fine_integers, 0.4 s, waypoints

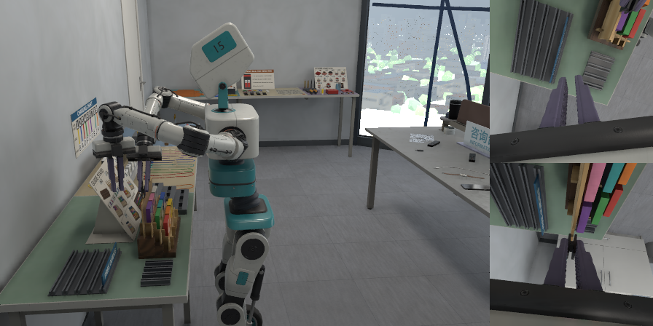R 388 213 254, 1 62 -79, -100 2 0, 13. L 451 371 322, 1 -1 -100, -91 -42 -1, 14. Base. Camera 157 1817 864, -9 -95 -31, -100 10 0
38767,21264,25437,-18151,18560,6250,1271,45077,37051,32213,26447,-16944,222,1375,0,0,0

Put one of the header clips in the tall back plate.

38755,21209,24372,-18148,18557,6245,0,45078,37043,32210,26446,-16945,220,1375,1,-1,-3
